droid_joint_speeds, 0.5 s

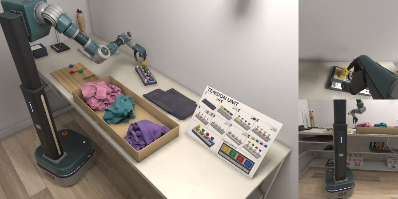R joints 23 36 -18 77 5 -76 66, 580 -419 904, 0 0 -100, 55 -83 0, 27, tips 15 17 124, 15 75 126, 7 43 71, -10 41 62, -22 40 55. Torso joints 853. Base. Camera -909 -1329 1827, 70 39 -60, 49 -87 0

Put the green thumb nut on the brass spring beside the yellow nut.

[-0.40, 0.04, -0.11, 0.77, -0.05, -0.22, 0.09, 0.72, 0.000, 0.000, 0.000, 0.000, 0.000, 0.000, 0.001, -0.001, 0.003, 0.000, 0.001, 0.007, 0.000, -0.001, 0.007, 0.000, 0.000, 0.000, 0.000]
